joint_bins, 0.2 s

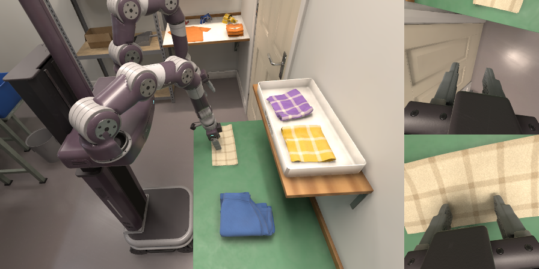R joints -47 76 18 70 115 -12 -69, 403 120 785, 26 0 -96, 0 -100 0, 70. L joints 38 17 65 95 -39 -28 -88, 376 353 933, 51 2 -86, -86 0 -51, 41. Torso joints 835. Base. Camera 371 -630 1653, -4 68 -73, 100 -2 -7

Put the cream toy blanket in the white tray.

128 133 126 125 129 128 128 190 128 128 128 128 128 128 128 111 128 128 128 128
